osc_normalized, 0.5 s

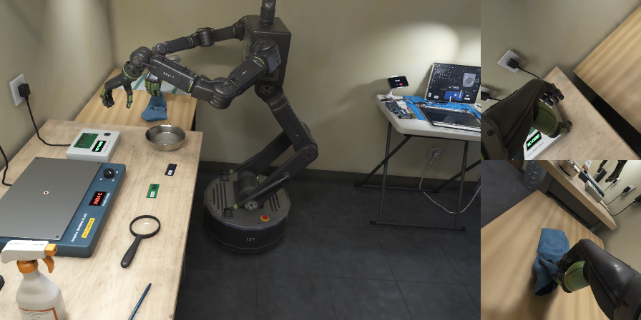R 519 -113 66, 1 5 -100, 19 98 5, 0, tips 16 32 123, 21 47 125, 4 46 125, -12 47 122, -27 49 110. L 607 368 240, 0 0 -100, -97 26 0, 49, tips 15 -15 124, 21 -79 125, 4 -79 125, -12 -79 121, -28 -82 109. Base. Camera 333 1665 876, -13 -82 -56, -99 9 10

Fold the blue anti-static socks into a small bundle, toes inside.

[0.045, 0.605, 0.127, -0.074, 0.005, 0.263, 1.00, 0.000, 0.000, 0.000, 0.000, 0.000, 0.000, 0.000, 0.000, 0.000, 0.000, 0.000, 0.000, 0.000, 0.000, 0.000, 0.000, 0.003, -0.001, 0.000, 0.000, 0.000, -0.03, 0.000, 0.000, 0.000, 0.000, 0.000, 0.000, 0.000, 0.000, 0.000, 0.000, 0.000, 0.000, 0.000, 0.000, 0.000, 0.000, 0.000, 0.000]
